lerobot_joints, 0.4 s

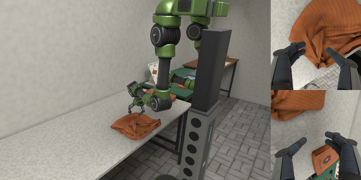R joints 1 -25 119 0 -103 -1, 359 -225 976, 52 0 -85, 85 -1 52, 49, tips 0 -34 145, 12 33 146, -12 33 146. L joints -24 -8 100 27 -99 59, 387 46 939, 27 1 -96, -79 -57 -23, 55, tips 0 37 145, 12 -35 146, -12 -35 146. Torso joints 830. Base. Camera -436 1145 1670, 56 -74 -36, -79 -61 3
{"right_j1.pos": 1.1, "right_j2.pos": -24.7, "right_j3.pos": 119.1, "right_j4.pos": 0.0, "right_j5.pos": -102.9, "right_j6.pos": -0.7, "right_grip.pos": 39, "right_thumb_x.pos": 0.0, "right_thumb_y.pos": -33.6, "right_thumb_z.pos": 145.3, "right_index_x.pos": 11.5, "right_index_y.pos": 32.6, "right_index_z.pos": 146.5, "right_middle_x.pos": -11.5, "right_middle_y.pos": 32.5, "right_middle_z.pos": 146.3, "left_j1.pos": -24.3, "left_j2.pos": -7.7, "left_j3.pos": 99.9, "left_j4.pos": 27.2, "left_j5.pos": -99.1, "left_j6.pos": 58.7, "left_grip.pos": 43, "left_thumb_x.pos": 0.0, "left_thumb_y.pos": 36.5, "left_thumb_z.pos": 145.1, "left_index_x.pos": 11.5, "left_index_y.pos": -35.2, "left_index_z.pos": 146.2, "left_middle_x.pos": -11.5, "left_middle_y.pos": -35.3, "left_middle_z.pos": 146.4, "t1.pos": 829.7, "forward.pos": 0.0, "left.pos": 0.0, "turn_left.pos": 0.0}

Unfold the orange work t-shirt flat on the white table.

{"right_j1.pos": 2.7, "right_j2.pos": -24.3, "right_j3.pos": 118.9, "right_j4.pos": -0.3, "right_j5.pos": -102.9, "right_j6.pos": -2.3, "right_grip.pos": 39, "right_thumb_x.pos": 0.0, "right_thumb_y.pos": -33.3, "right_thumb_z.pos": 145.1, "right_index_x.pos": 11.5, "right_index_y.pos": 32.3, "right_index_z.pos": 146.5, "right_middle_x.pos": -11.5, "right_middle_y.pos": 32.0, "right_middle_z.pos": 146.4, "left_j1.pos": -24.4, "left_j2.pos": -6.7, "left_j3.pos": 98.3, "left_j4.pos": 29.0, "left_j5.pos": -97.6, "left_j6.pos": 60.9, "left_grip.pos": 44, "left_thumb_x.pos": 0.0, "left_thumb_y.pos": 36.3, "left_thumb_z.pos": 145.2, "left_index_x.pos": 11.5, "left_index_y.pos": -35.6, "left_index_z.pos": 146.3, "left_middle_x.pos": -11.5, "left_middle_y.pos": -35.9, "left_middle_z.pos": 146.4, "t1.pos": 829.7, "forward.pos": 0.1, "left.pos": 0.0, "turn_left.pos": 0.0}
